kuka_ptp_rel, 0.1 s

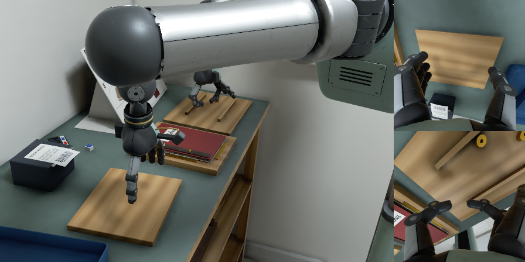R joints 95 30 -126 85 -62 6 -103, 560 -246 64, -3 -7 -100, -38 -92 7, 27, tips 0 -23 129, 23 102 129, 0 21 131, -23 102 129. L joints 90 64 -109 120 -66 -7 72, 429 280 111, 4 -13 -99, -31 94 -14, 118, tips 0 69 145, 23 -67 147, 0 -67 147, -23 -67 147. Torso joints 815. Base. Camera -74 935 654, 44 -77 -46, -86 -51 5

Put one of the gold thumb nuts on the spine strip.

R: PTP_REL {A1 -0.37, A2 1.57, A3 -0.32, A4 -2.29, A5 0.13, A6 0.94, A7 -0.43}
R: GRIP(27.0)
L: GRIP(118.1)
